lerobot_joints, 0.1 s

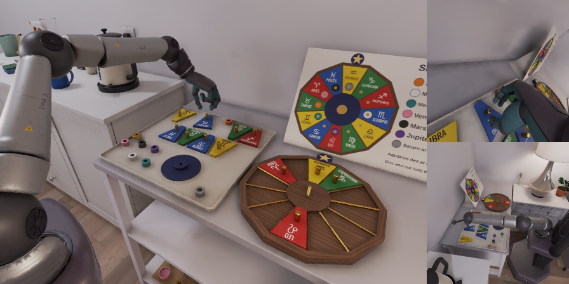R joints -50 57 -50 57 8 62 65, 682 215 70, 0 0 -100, 71 -71 0, 26, tips 15 27 124, 24 67 125, 6 67 125, -10 40 66, -22 39 59. Torso joints 470. Base. Camera 133 -420 462, 56 62 -55, 73 -69 -3
{"j1.pos": -50.1, "j2.pos": 57.4, "j3.pos": -50.2, "j4.pos": 56.9, "j5.pos": 7.6, "j6.pos": 61.9, "j7.pos": 65.4, "grip.pos": 27, "thumb_x.pos": 15.3, "thumb_y.pos": 26.5, "thumb_z.pos": 124.3, "index_x.pos": 23.7, "index_y.pos": 67.0, "index_z.pos": 125.4, "middle_x.pos": 6.2, "middle_y.pos": 67.3, "middle_z.pos": 125.2, "ring_x.pos": -9.9, "ring_y.pos": 40.0, "ring_z.pos": 66.2, "little_x.pos": -21.7, "little_y.pos": 39.0, "little_z.pos": 59.4, "t1.pos": 470.1, "forward.pos": 0.0, "left.pos": 0.0, "turn_left.pos": 0.0}

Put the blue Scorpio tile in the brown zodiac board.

{"j1.pos": -50.1, "j2.pos": 57.6, "j3.pos": -50.2, "j4.pos": 57.1, "j5.pos": 7.6, "j6.pos": 61.6, "j7.pos": 65.5, "grip.pos": 25, "thumb_x.pos": 15.4, "thumb_y.pos": 29.1, "thumb_z.pos": 124.3, "index_x.pos": 23.7, "index_y.pos": 64.5, "index_z.pos": 125.4, "middle_x.pos": 6.2, "middle_y.pos": 64.8, "middle_z.pos": 125.2, "ring_x.pos": -10.0, "ring_y.pos": 40.1, "ring_z.pos": 66.2, "little_x.pos": -21.4, "little_y.pos": 39.0, "little_z.pos": 59.5, "t1.pos": 470.1, "forward.pos": 0.0, "left.pos": 0.1, "turn_left.pos": 0.0}
